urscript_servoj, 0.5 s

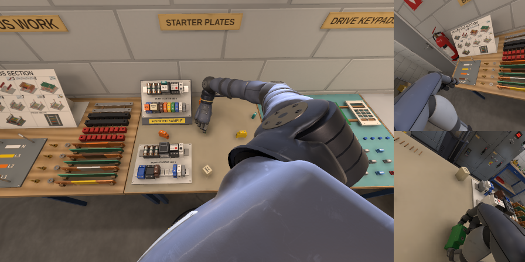R joints 32 54 -51 62 99 -86 -127, 405 -408 33, 0 0 -100, -51 86 0, 32, tips 15 13 124, 15 76 125, 7 44 73, -10 40 65, -21 40 58. L joints 43 60 -11 118 62 -101 30, 494 359 431, 0 0 -100, -100 0 0, 96, tips 15 12 123, 21 -106 124, 4 -106 125, -13 -107 122, -28 -104 102. Torso joints 910. Base. Head -44 57. Camera 100 -48 728, 39 -37 -84, -69 -72 0
servoj([0.5588, 0.9377, -0.8883, 1.0872, 1.7324, -1.5087, -2.2079]) # right
rq_move(171) # right
set_thumb([0.015, 0.013, 0.124]) # right
set_index([0.015, 0.076, 0.125]) # right
set_middle([0.007, 0.044, 0.073]) # right
set_ring([-0.010, 0.040, 0.065]) # right
set_little([-0.021, 0.040, 0.058]) # right
servoj([0.7550, 1.0483, -0.1838, 2.0544, 1.0815, -1.7590, 0.5164]) # left
rq_move(0) # left
set_thumb([0.015, 0.012, 0.123]) # left
set_index([0.021, -0.106, 0.124]) # left
set_middle([0.004, -0.106, 0.125]) # left
set_ring([-0.013, -0.107, 0.122]) # left
set_little([-0.028, -0.104, 0.102]) # left
set_torso([0.910])
set_base([0.000, 0.000, 0.0000])
set_head([-0.7679, 1.0034])

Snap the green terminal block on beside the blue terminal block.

servoj([0.5461, 1.0267, -0.8634, 1.4105, 1.7467, -1.5233, -1.9957]) # right
rq_move(213) # right
set_thumb([0.016, 0.033, 0.121]) # right
set_index([0.017, 0.057, 0.121]) # right
set_middle([0.007, 0.044, 0.067]) # right
set_ring([-0.010, 0.040, 0.059]) # right
set_little([-0.020, 0.041, 0.054]) # right
servoj([0.7540, 1.0488, -0.1832, 2.0531, 1.0817, -1.7578, 0.5151]) # left
set_base([0.000, 0.000, -0.0003])
